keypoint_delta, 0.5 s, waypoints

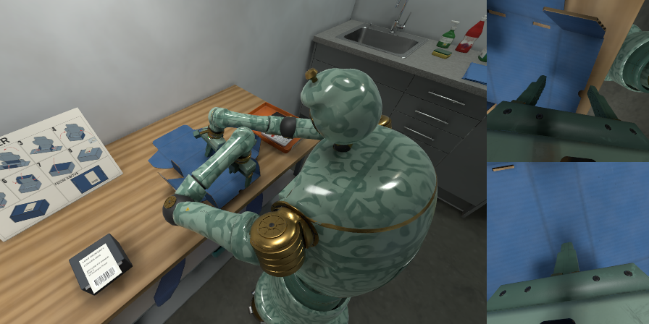R -155 734 711, -33 94 -5, -68 -20 71, 0. L -10 698 549, -6 100 4, 71 7 -70, 80. Base. Camera 1551, 1 74 67, 100 -1 0

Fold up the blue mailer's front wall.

R500512500504500497504501497 L490523502505500510505498509 B500500500
